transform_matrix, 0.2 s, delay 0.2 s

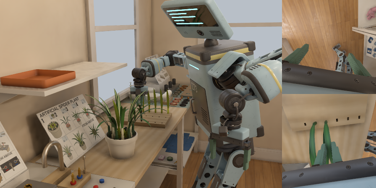R 352 -422 164, -1 0 -100, -96 28 1, 15. L 137 524 227, -1 2 -100, 63 -78 -2, 110. Base. Camera 517 1375 686, -9 -97 -24, -99 10 -2
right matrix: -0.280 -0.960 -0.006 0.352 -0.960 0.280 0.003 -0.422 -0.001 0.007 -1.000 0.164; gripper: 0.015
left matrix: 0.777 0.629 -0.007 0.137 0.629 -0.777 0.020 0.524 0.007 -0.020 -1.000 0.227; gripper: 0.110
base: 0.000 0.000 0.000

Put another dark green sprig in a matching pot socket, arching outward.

right matrix: -0.279 -0.960 -0.007 0.351 -0.960 0.279 0.002 -0.422 0.000 0.007 -1.000 0.187; gripper: 0.009
left matrix: 0.777 0.630 -0.007 0.137 0.630 -0.777 0.020 0.524 0.008 -0.020 -1.000 0.227
